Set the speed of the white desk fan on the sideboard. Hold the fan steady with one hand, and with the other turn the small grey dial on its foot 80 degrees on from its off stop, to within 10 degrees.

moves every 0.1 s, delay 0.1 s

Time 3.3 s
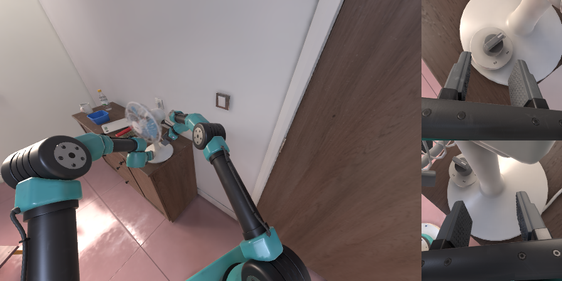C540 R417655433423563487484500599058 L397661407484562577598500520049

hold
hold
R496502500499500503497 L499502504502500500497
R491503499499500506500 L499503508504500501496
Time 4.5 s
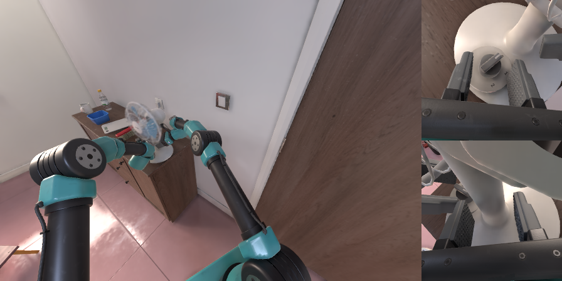C540 R405659431411543485483501599052 L395664416483552584598500520045

R493501499 L499502507
L499502506
R500500500 L499501506
L499501506
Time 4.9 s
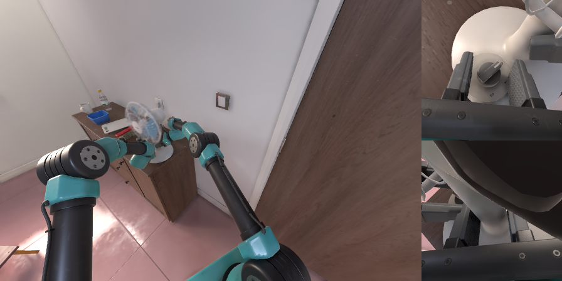C540 R402660430411543485483500599035 L395665419483552584598500520045

L499501503
R500500500500500500490
hold
L500500500500500500477
hold
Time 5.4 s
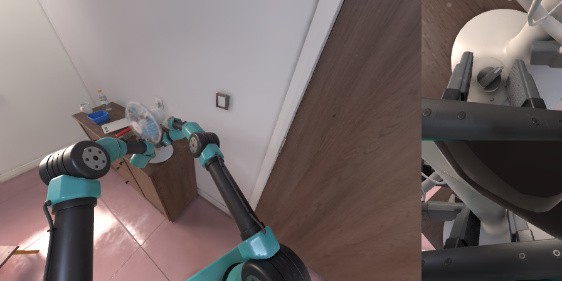C540 R402660430411543485483500599035 L394665420483552584598500520045

hold
hold
hold
hold
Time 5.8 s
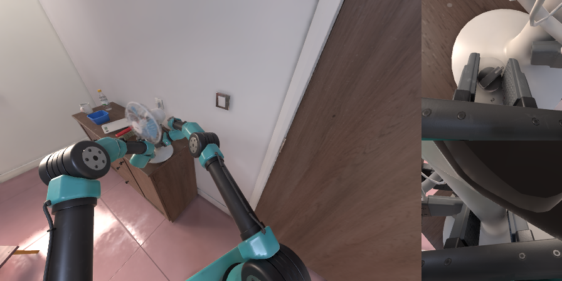C540 R402660430411543485483500599035 L394665420483552584598500520031

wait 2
L501500500500504500500
L502500500500508500500
L501500500501511500500
L501500500501512500500
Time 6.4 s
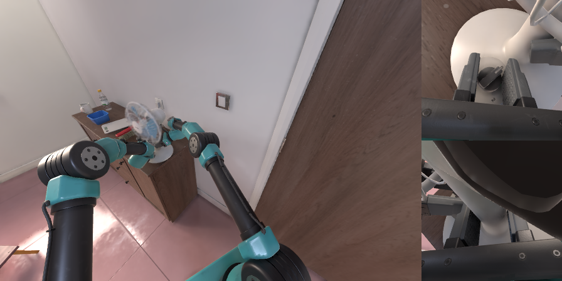C540 R402660430411543485483500599035 L395665420488552585599500514031

L502500501500513500500
L502500501500513500500
L502500501500513500500
L502500501500513500500
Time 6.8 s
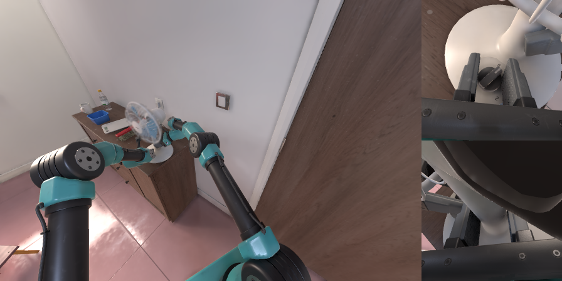C540 R403660431411543485483500599035 L395665420504551586600500495030

L502499501501514500500
L502499500501515500500
L502499501501515500500
L502499501501515500500
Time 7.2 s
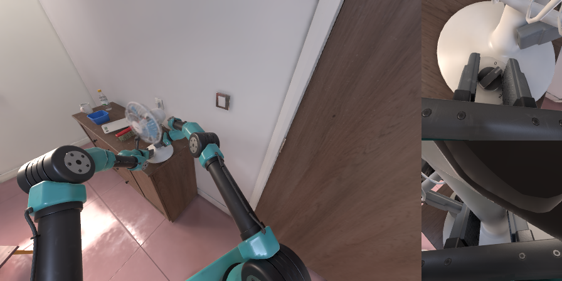C540 R403660430411543485483500599035 L396665420522552583597500474031

L502499501501516500500
L502499500501518500500
L502499500501518500500
L502499500501518500500
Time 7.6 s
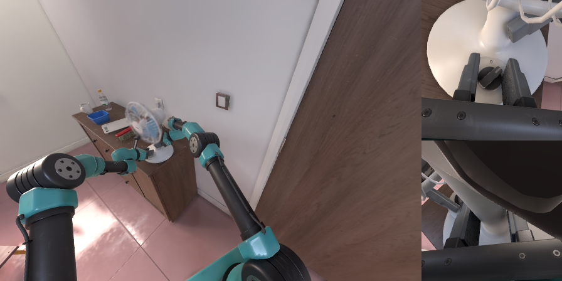C540 R403660430411543484483500599035 L396665419542552575587500451031

R499500500 L502499500501518499500
L502499500501519499500
L502499500500518499500
L502499500500518500500
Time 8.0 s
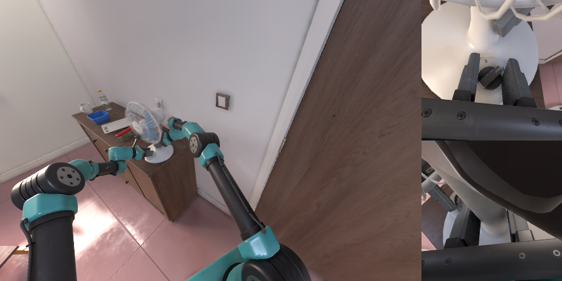C540 R403660430411543484483500598035 L397665419561552561571500429031

L501499500501518499500
L501499500501519499500
L501499500500517499500
L501499501500513499500
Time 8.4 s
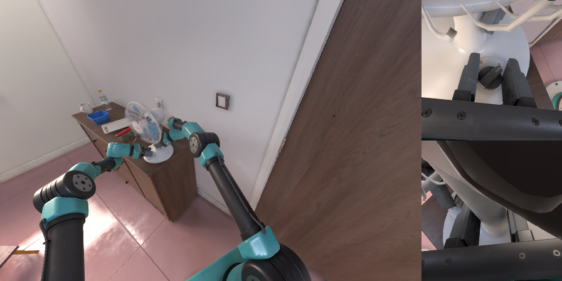C540 R403659430411543484483500598035 L397665418576552539545500411031

L501499501500508499500
L501499501
hold
hold
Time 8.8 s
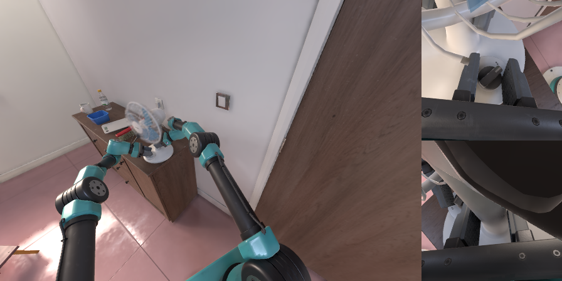C540 R403659430411543484483500599035 L397665418580552531536500407031

hold
hold
R500500500500500500500
hold
